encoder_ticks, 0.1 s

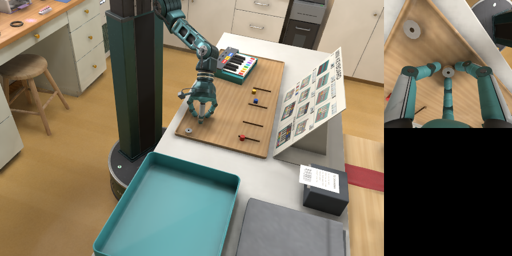R joints 9 -9 87 -34 -52 -123, 353 -94 802, 0 0 -100, -62 79 0, 35, tips 0 -26 152, 22 13 153, -23 13 153. Torso joints 827. Base. Camera 932 -874 1575, -47 59 -65, 74 66 7
2154,1950,3042,1667,1454,650,35,0,-26,152,22,13,153,-23,13,153,827,0,0,2048

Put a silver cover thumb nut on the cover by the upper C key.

2154,1949,3043,1667,1454,650,22,0,-18,152,15,9,153,-15,9,153,827,0,0,2048
